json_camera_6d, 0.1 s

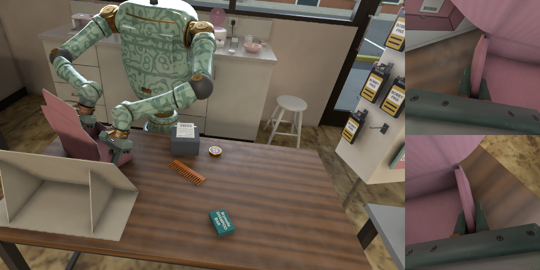R -530 16 1051, -37 91 21, -78 -43 47, 12. L -347 115 942, -32 92 22, -80 -39 46, 9. Base. Camera 686, 8 -82 -57
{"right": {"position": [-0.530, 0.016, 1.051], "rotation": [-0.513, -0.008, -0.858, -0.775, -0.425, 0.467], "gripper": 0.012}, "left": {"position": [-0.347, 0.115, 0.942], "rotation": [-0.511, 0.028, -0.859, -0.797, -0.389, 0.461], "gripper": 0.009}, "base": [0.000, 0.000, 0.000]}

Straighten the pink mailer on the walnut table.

{"right": {"position": [-0.531, 0.025, 1.057], "rotation": [-0.515, -0.013, -0.857, -0.768, -0.437, 0.468], "gripper": 0.009}, "left": {"position": [-0.348, 0.117, 0.942], "rotation": [-0.503, 0.004, -0.864, -0.798, -0.387, 0.462], "gripper": 0.000}, "base": [0.000, 0.000, 0.000]}
